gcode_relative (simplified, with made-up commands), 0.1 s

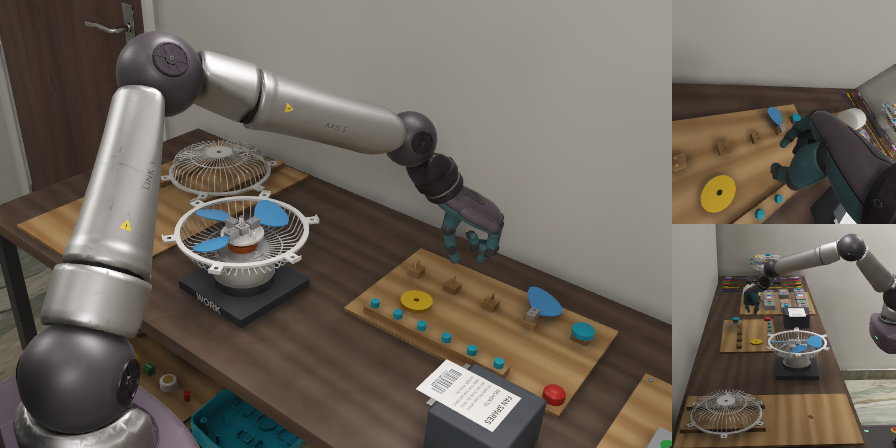R 664 -115 129, 1 1 -100, 67 -74 0, 14, tips 15 26 124, 16 67 125, 6 43 74, -10 40 66, -21 39 60. Base. Camera -205 -542 751, 67 53 -52, 64 -77 3

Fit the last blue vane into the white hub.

G91 G1 X9.8 Y-16.3 Z-7.5 A-0.1 B0.0 C-6.8 S13.8
